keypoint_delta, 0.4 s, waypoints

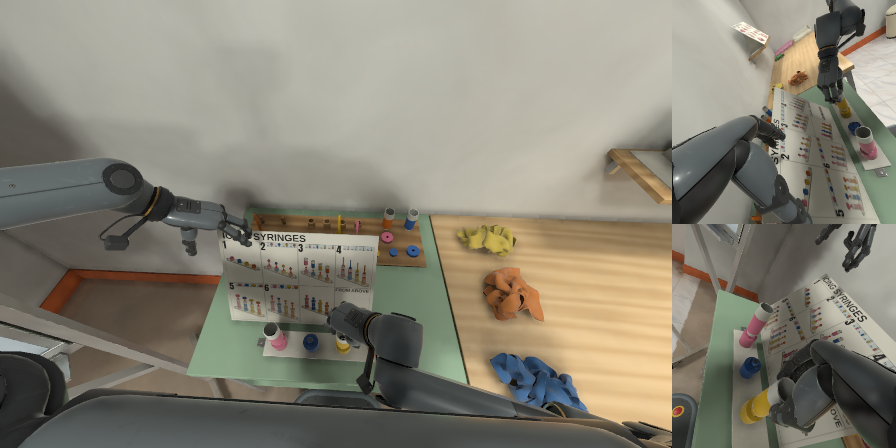R 18 645 163, 0 100 -1, -76 1 65, 32, tips 16 21 124, 26 70 125, 6 70 124, -14 43 56. L -260 470 309, 0 100 0, -96 0 -29, 96, tips 17 12 122, 29 -106 123, 6 -107 125, -13 -40 66. Base. Camera 785, 0 79 62, 100 0 0

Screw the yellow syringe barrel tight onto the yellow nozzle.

R501488501507499493493499506t501498500i500504500m500505500r500499505 L500500500t500500500i500500500m500500500r500500500 B500500500
